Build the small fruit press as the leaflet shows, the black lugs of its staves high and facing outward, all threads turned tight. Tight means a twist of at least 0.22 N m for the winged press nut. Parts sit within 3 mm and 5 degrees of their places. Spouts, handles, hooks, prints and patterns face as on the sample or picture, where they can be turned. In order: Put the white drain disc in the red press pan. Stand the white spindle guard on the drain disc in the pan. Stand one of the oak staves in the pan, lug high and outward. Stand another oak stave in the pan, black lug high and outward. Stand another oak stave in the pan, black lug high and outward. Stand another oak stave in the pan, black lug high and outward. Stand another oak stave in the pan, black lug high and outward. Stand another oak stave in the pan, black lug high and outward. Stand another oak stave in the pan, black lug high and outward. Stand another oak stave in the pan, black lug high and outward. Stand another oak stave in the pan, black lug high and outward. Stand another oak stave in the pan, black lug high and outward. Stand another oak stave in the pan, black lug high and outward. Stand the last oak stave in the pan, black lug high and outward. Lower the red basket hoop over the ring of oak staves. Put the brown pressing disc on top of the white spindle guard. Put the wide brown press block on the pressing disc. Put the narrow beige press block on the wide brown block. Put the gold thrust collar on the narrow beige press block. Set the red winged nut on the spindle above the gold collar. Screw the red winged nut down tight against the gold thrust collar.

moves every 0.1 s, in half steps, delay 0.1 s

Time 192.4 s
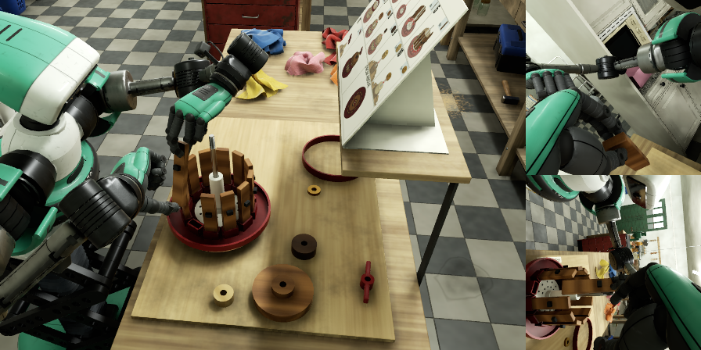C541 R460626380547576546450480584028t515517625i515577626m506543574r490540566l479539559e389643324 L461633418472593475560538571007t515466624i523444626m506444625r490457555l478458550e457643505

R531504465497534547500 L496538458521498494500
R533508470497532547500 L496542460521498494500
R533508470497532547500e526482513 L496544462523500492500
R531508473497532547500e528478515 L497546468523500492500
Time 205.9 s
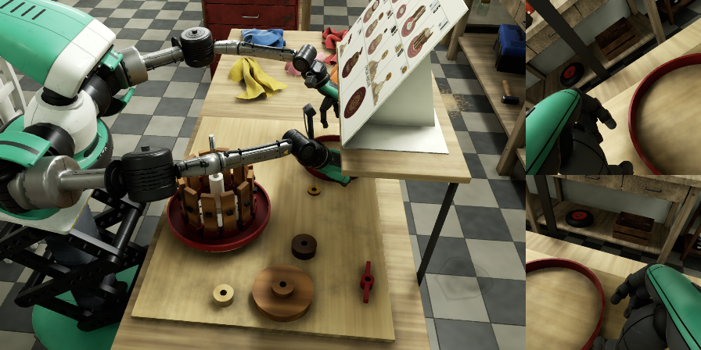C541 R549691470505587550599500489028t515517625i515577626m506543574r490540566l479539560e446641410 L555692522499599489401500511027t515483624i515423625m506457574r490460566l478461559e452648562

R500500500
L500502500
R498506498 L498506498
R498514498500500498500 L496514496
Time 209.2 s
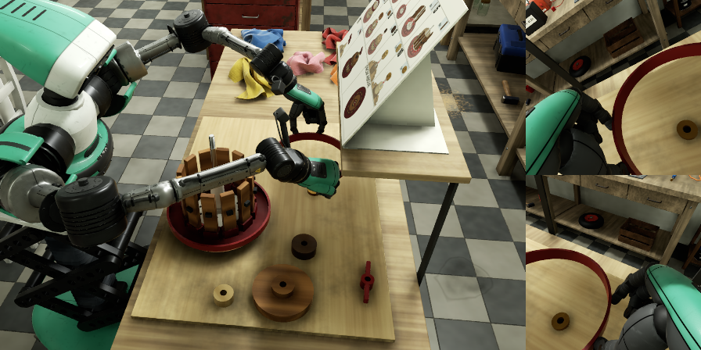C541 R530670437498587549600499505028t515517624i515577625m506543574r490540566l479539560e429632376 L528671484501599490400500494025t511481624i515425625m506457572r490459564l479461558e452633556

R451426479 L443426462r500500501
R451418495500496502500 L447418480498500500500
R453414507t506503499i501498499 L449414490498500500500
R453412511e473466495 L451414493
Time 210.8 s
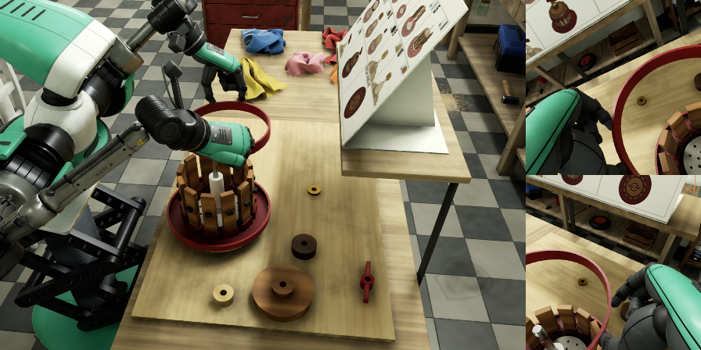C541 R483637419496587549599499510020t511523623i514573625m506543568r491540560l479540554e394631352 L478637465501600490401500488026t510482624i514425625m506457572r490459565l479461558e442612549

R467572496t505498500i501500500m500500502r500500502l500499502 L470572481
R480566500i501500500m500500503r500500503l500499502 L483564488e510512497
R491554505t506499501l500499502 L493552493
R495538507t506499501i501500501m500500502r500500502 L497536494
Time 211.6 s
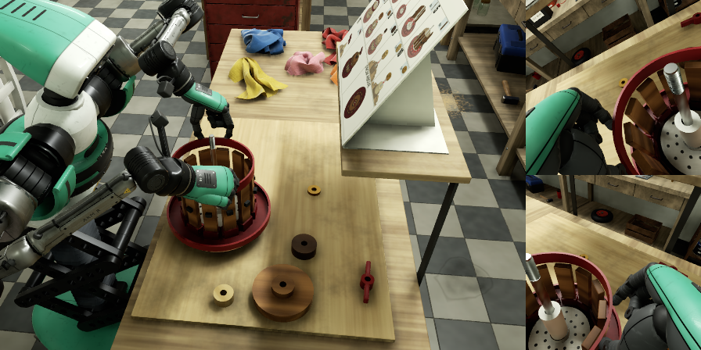C541 R477657416495587549599499512026t509519624i514576626m506543571r490541563l479539557e385643347 L472658461501600490401500489026t509482624i515424625m506457572r490459565l479461558e446616549

hold
R501500508 L504498496500500498500
R503502508500500498500 L506500497500500496500
R503504508 L506504497
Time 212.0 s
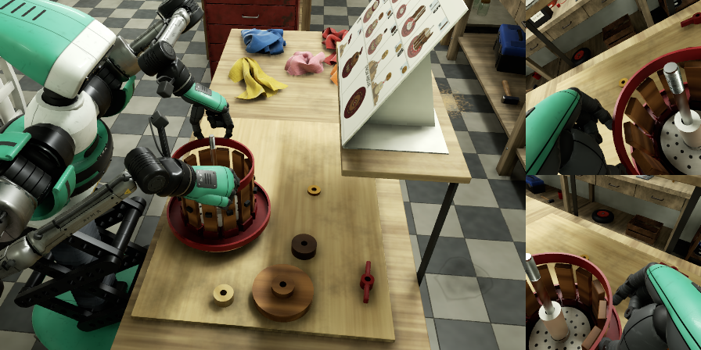C541 R477657416495587549599499512026t509519624i514576625m506543572r490541564l479539558e385643347 L472658461501600491401500489026t509482624i515424625m506457572r490459565l479461558e446616549

R501508508 L504506496
R499508506 L500508496
R497508506 L500508496
hold
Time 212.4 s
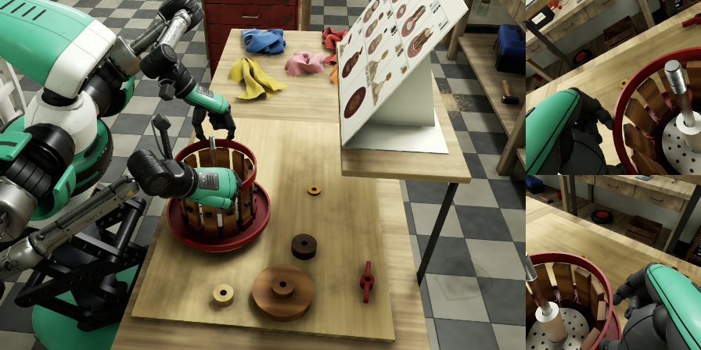C541 R478658416496587549599498512026t509519624i514576625m506543572r490541564l479539558e385643347 L473659461502600491401501489026t509482624i515424625m506457572r490459565l479461558e446617549

R497502506
hold
hold
R497512506 L497510494
R497526506 L497524494
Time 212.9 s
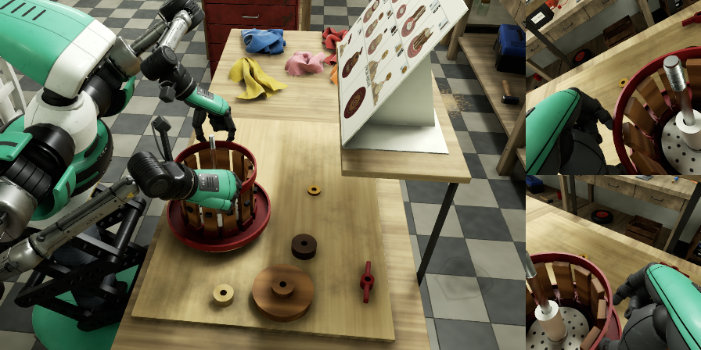C541 R478659416496587549599498512026t509519624i514576625m506543572r490541564l479539558e385643347 L473660461502600491401501489027t509482624i515424625m506457572r490459565l479461558e446617549

R495538507502500500500 L498536496
R495538507 L498538496
R495532507 L498532496e504504498
R496524504 L498522496
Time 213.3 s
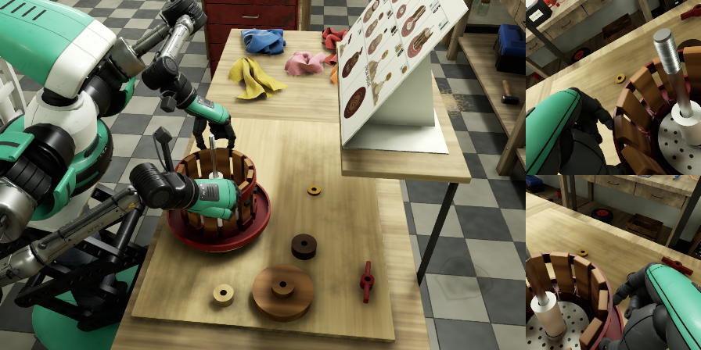C541 R478666416496587549599498512026t509519624i514576625m506543572r490541564l479539558e384646347 L472667461502600491401501489027t509482624i515424625m506457572r490459565l479461558e448620549

R497512506
hold
L500500496
hold
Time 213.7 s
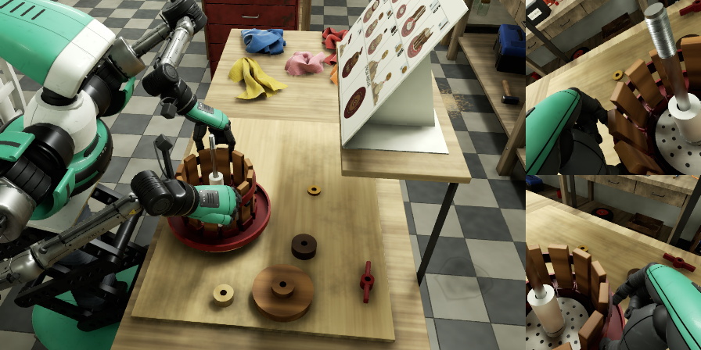C541 R478669416496587550599498512026t509519624i514576625m506543572r490541564l479539558e383647346 L472670461502600490401501489026t509482624i515424625m506457572r490459565l479461558e448620549

hold
R498500502 L500500498
R498500500 L500500502
R500500496 L498500504
R499500494t505500500 L499500506
R501500490 L499500510
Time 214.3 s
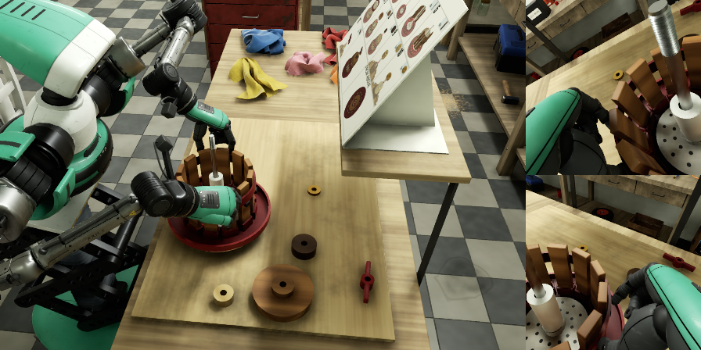C541 R478669415496587550599498512026t512518624i515576625m506543572r490541564l479539558e383647346 L472670462502599490401501489026t512482624i515425625m506457572r490459565l479461558e448620550

R501500490t503499500i500501500m500500502r500500502l500500501 L499500512t503501500i500499500m500500502r500501501l500500502
R501498492
Rl500500501 Lt500501500
Rr500499501
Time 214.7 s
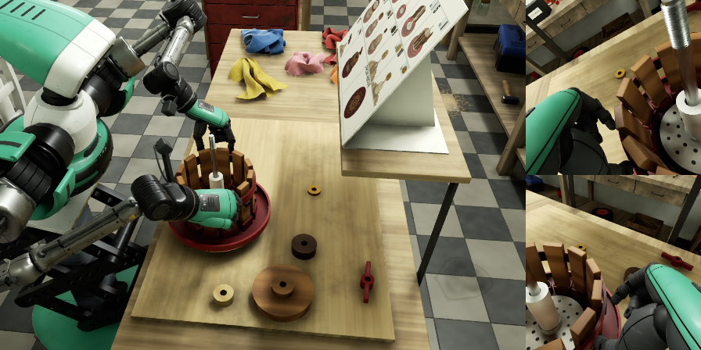C541 R478669414496587550599498512027t515518624i515576625m506543574r490541566l478539559e382647346 L472670464502599490401501489027t515482625i516424625m506457574r490460566l478461559e448620552

hold
R500496498t500495500i500504500
R499488494t500490500i500509500
R501476488t500489500i500510500
R504466479
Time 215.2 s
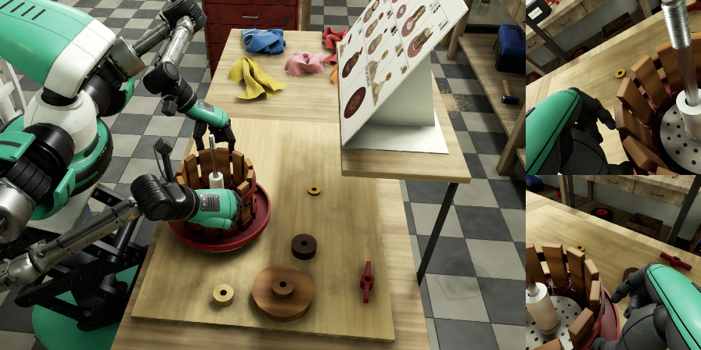C541 R478668413496587550599498512033t515514624i515580625m506543574r490540567l478539559e382647346 L472670464502599490401501489027t515483625i516424625m506457574r490460566l478461560e448620552

R505458473
R504454465
R504456463
R504466467502500502500
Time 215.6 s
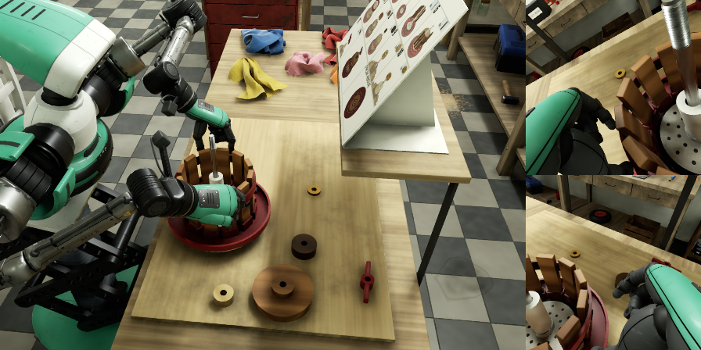C541 R479660407496587550599498512044t515506624i515587625m506543574r490540567l478539559e382646346 L472670464502599490401501489027t515483625i516424625m506457574r490460566l478461560e448620552

R505478475
R503490488
R500496496
hold
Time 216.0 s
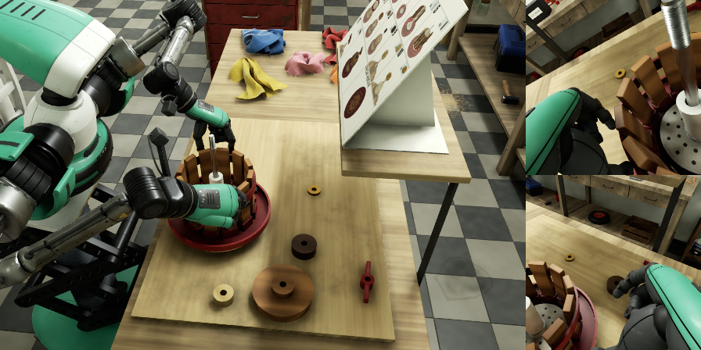C541 R479655402495586551599498512044t515506624i515587625m506543574r490540567l478539559e383645347 L472670464502599490401501489027t515483625i516424625m506457574r490460566l478461560e448620552

hold
Rt501501500i500502500
Rt522513501i501513498m499500510r500500502
Rt547537491i504529492m498517538r499501520l501498508
Rt554561474i507543481m497564550r496533550l495513535
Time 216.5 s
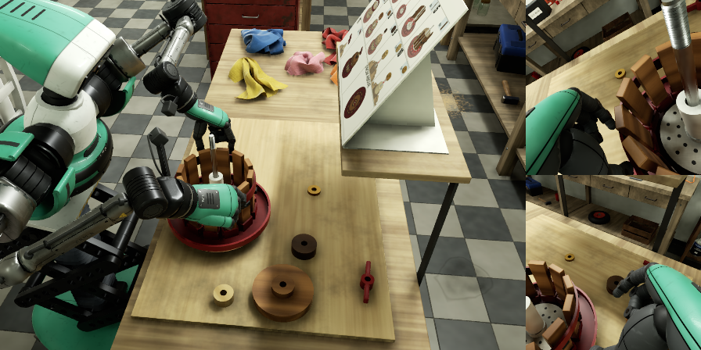C541 R479655402495586551599498512044t520508625i515591625m506543576r490540567l478539559e383645347 L472670464502599490401501489027t515483625i516424625m506457574r490460566l478461560e448620552

Rt531574457i509540477m499599524r493585542l484551543
Rt495566457i508523484m500592489r493602508l479580518
R500500500t484540472i505510492m501552475l485567495
Rt487517489i502504495m501511492r500521488l493528489
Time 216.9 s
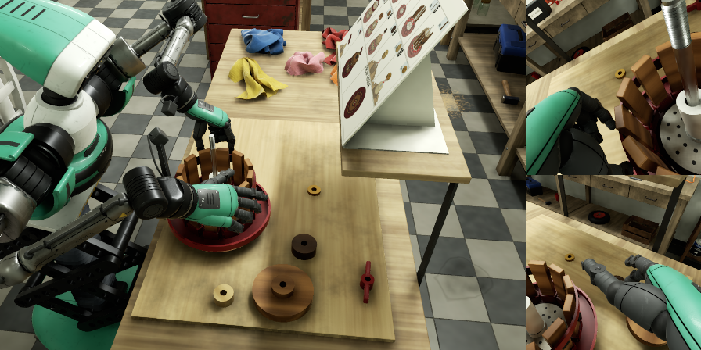C541 R479655402495586551599498512036t573585586i524637603m504635618r484614618l464584605e383645347 L472670464502599490401501489027t515483625i516424625m506457574r490460566l478461560e448620552

Rt495500501i496489510m500487510l500506495
Rt495484511i491457526m499443521r502468517l501490507
Rt487469513i491427524m500407494r504422505l509454510
Rt475458506i496427511m502414461r506411472l517427486
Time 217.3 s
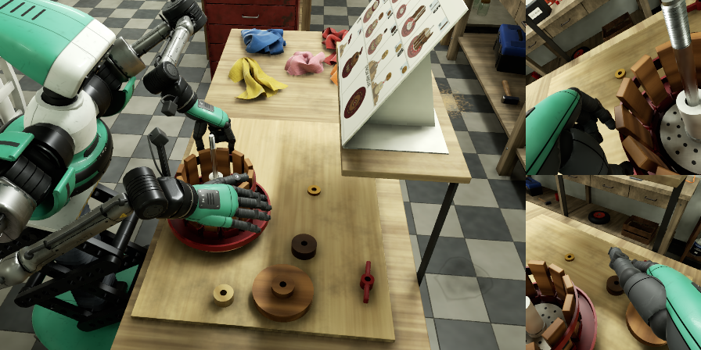C541 R479655402495586551599498512015t557598580i521625615m504630620r484631609l459613593e383645347 L472670464502599490401501489027t515483625i516424625m506457574r490460566l478461560e448620552

Rt470458496i499453500m503451454r505437449l515438462
Rt477471494r503477457l513471461
Rt488485497i500496499l505496480
Rt495496498i501497499m500499494r500499494l501499494
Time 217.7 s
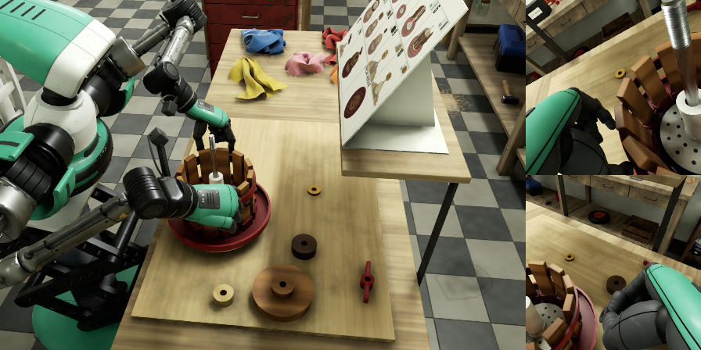C541 R479655402495586551599498512000t529550584i516553626m506544581r490541572l477539567e383645347 L472670464502599490401501489027t515483625i516424625m506457574r490460566l478461560e448620552

R496498504500498500500t498498499m500500495l500500496 L500496502
R489496513497488494500t498498498i500498499r500500499 L499488506
R481496524494478487500i500498500 L497476512
R470494534494466479500i500497499 L499464524
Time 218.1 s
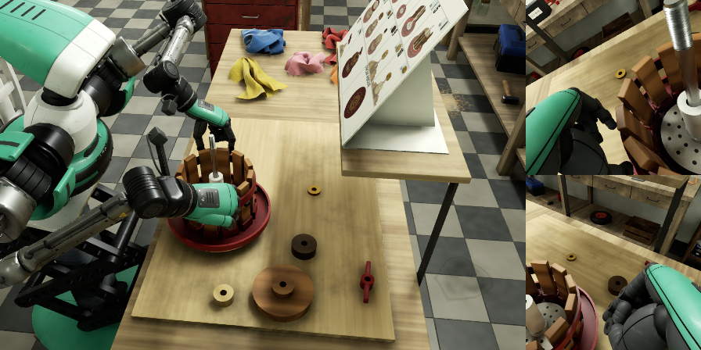C541 R479655403495586550599497515000t522545581i517549625m506543575r490540566l477538560e383645347 L472669464502599490401501489027t515483625i516424625m506457574r490460566l478461560e447620552

R462492542491458475500i500499500 L502454536498504500500
R461490547491454473500 L510452551490512503500
R461488549491452473500i500502501 L521458564483520508500
R459482549491452473500 L534470573475528511500
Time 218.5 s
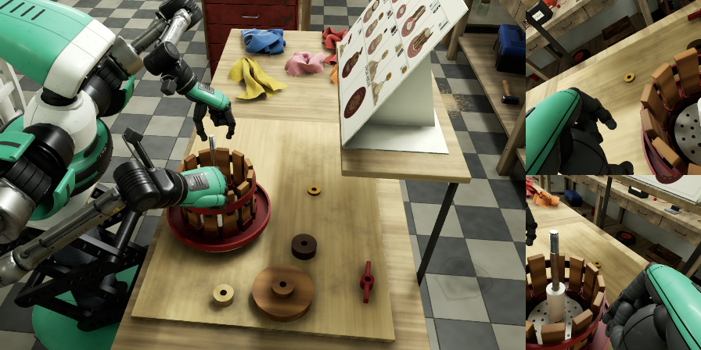C541 R472654411497590543589483542000t521544580i517547624m506543575r490540566l478538560e381647346 L473661471502599487400501492027t515483625i516424625m506457574r490460566l478461560e443621561

R459476549491452471500 L542478572471532511500e449564600
R459472549491452471500 L544484570469534511500e447560582
R459472547491450473500 L544484570469536511500
R459476545491452473500e511482505 L546484569469536511500
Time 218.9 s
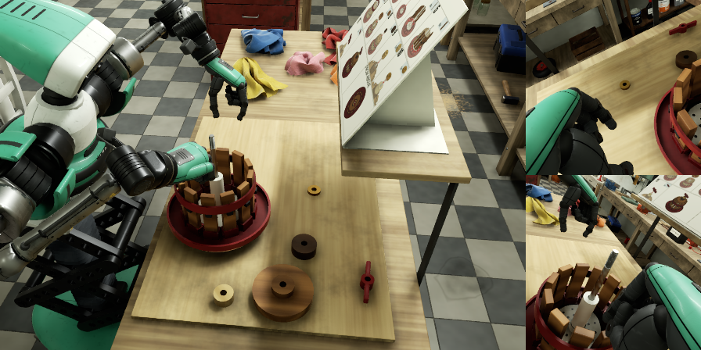C541 R463650421503593536565471571000t521544581i518548625m506543575r490540566l478538560e382646346 L480655485489595470401493515027t515483625i516424625m506457574r490460566l478461560e434633581

R459486547491452473500 L548484569469536511500
R459508547491452473500 L546486569471536509500
R459534547491452473500 L546486569471536509500
R457556545491452473500 L546486567469534511500
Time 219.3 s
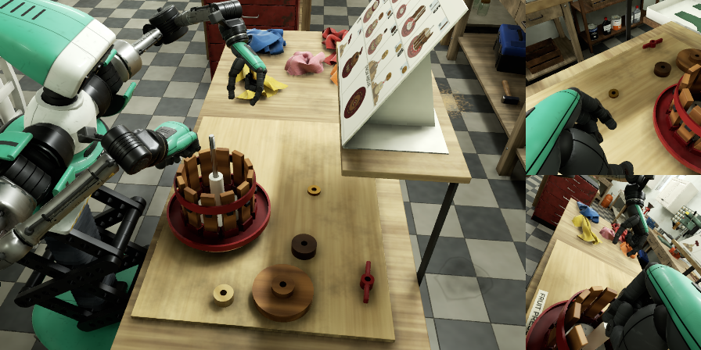C541 R455648430509595531530468590000t521544581i518548625m506543575r490540566l478538560e384643347 L489652499472585455409491541027t515483625i516424625m506457574r490460566l478461560e427643589

R459570545491452473500 L545486565469534511500
R460574543493454475500 L541488560473532509500
R468568538493460477500 L536488552477530507500
R488556521494474485500 L527490539481522506500
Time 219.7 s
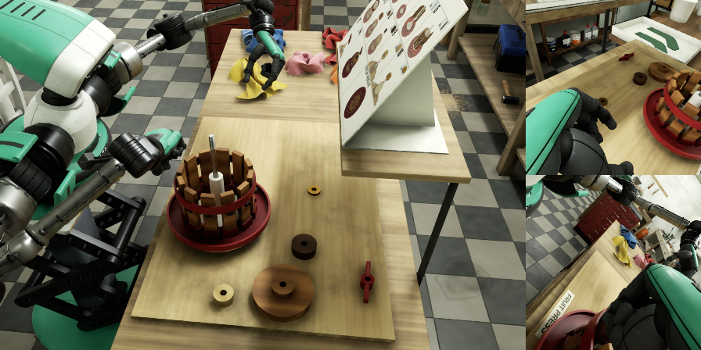C541 R447661440518594529492472596000t521544581i518548625m506543575r490540566l478538560e385645347 L498649513454572448422496563027t515483625i516424625m506457574r490460566l478461560e431647587

R505542508497488494500 L517494526487516506500
R508522499 L508498513
L502498504
R500498500
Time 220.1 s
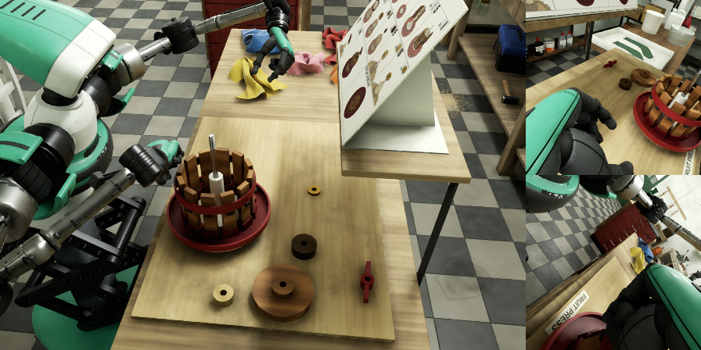C541 R446670442520593529478475594000t521544581i518548625m506543575r490540566l478538560e388646347 L501647519445564447431500572027t515483625i516424625m506457574r490460566l478461560e437648582

hold
R502500500
R508500497500500498500
R514498496
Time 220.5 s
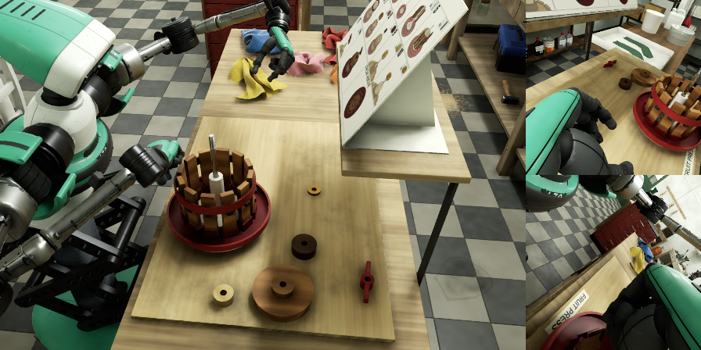C541 R447670442520593529479475594000t521544581i518548625m506543575r490540566l478538560e388646347 L501647519445564447431500572027t515483625i516424625m506457574r490460566l478461560e437648582

R512498497
R508498499
R506500499
R506500499
